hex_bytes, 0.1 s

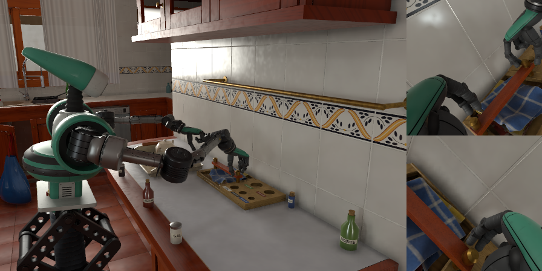R 149 512 1440, 5 100 7, 76 -8 64, 37, tips 15 20 125, 24 73 125, 6 73 126, -10 39 65, -21 39 59. L -13 456 1609, 36 91 -18, -92 38 7, 39, tips 14 -20 125, 23 -73 126, 6 -74 126, -10 -40 66, -21 -39 59. Base. Camera 591, 0 23 97, 100 1 0

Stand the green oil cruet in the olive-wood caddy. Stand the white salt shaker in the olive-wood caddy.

8018047D98008008009B58008008007F380E8007FF80E800800800800800800800800800800800800800981800800800800800800800800800800800800800800800800800800
